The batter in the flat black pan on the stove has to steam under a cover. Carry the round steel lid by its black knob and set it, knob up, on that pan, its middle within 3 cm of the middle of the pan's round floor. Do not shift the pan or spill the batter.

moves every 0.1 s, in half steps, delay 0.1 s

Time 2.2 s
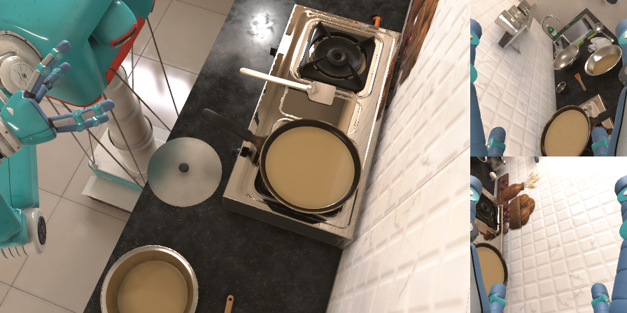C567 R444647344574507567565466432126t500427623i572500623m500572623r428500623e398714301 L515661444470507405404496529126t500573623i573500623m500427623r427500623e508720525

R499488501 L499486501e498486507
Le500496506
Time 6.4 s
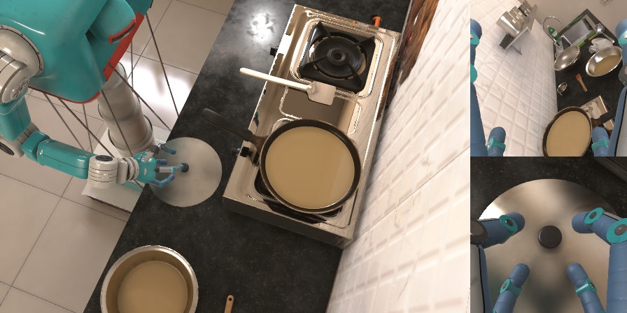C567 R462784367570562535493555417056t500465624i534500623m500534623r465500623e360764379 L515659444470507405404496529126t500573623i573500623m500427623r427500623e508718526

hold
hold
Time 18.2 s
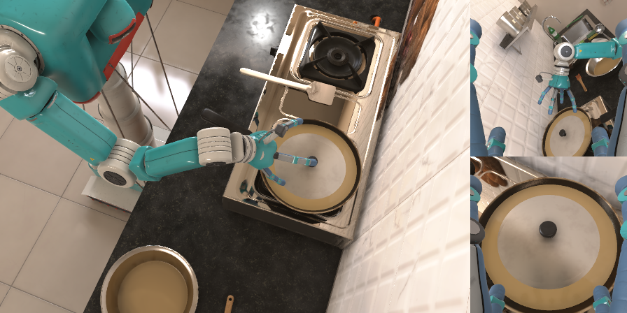C567 R535728352580556521478559422126t500427624i573500623m500574623r427500623e437744349 L515659444470507405404496529126t500573623i573500623m500427623r427500623e508718526

R479476495500498503500t500500499
R490490498
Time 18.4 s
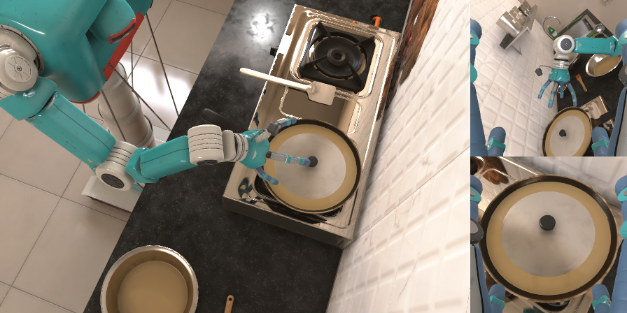C567 R531725352579557521478559422126t500427624i573500623m500573623r427500623e437744348 L515659444470507405404496529126t500573623i573500623m500427623r427500623e508718526

R497496500500500500500
hold
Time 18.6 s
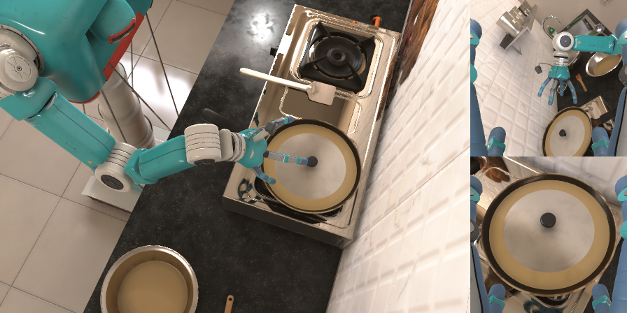C567 R531724351579558521478559422126t500427623i573500623m500573623r427500623e437744348 L515659444470507405404496529126t500573623i573500623m500427623r427500623e508718526

R499496501
hold
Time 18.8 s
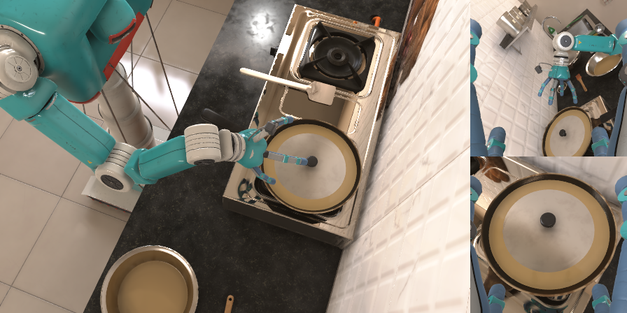C567 R531724351579558521478559422126t500427623i573500623m500573623r427500623e437744348 L515659444470507405404496529126t500573623i573500623m500427623r427500623e508718526

hold
hold
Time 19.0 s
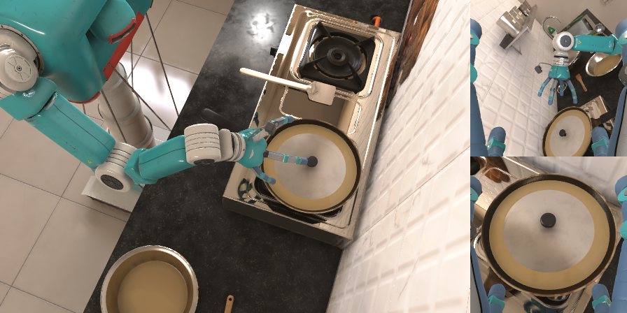C567 R531724351579558521478559422126t500427623i573500623m500573623r427500623e437744348 L515659444470507405404496529126t500573623i573500623m500427623r427500623e508718526

hold
hold
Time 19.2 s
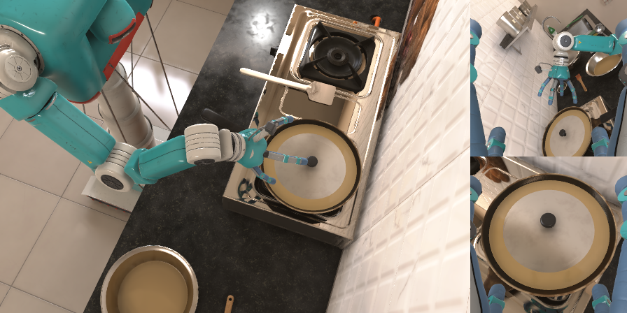C567 R531724351579558521478559422126t500427623i573500623m500573623r427500623e437743348 L515659444470507405404496529126t500573623i573500623m500427623r427500623e508718526

hold
hold
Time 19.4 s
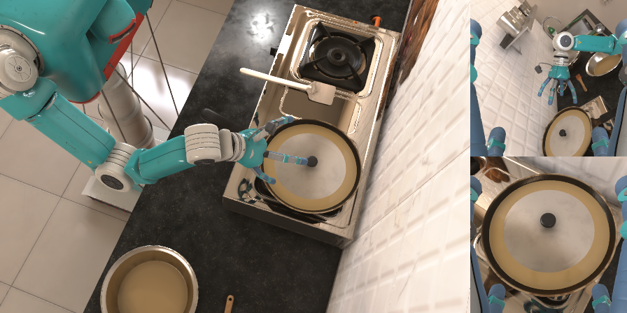C567 R531724351579558521478559422126t500427623i573500623m500573623r427500623e437743348 L515659444470507405404496529126t500573623i573500623m500427623r427500623e508718526

done
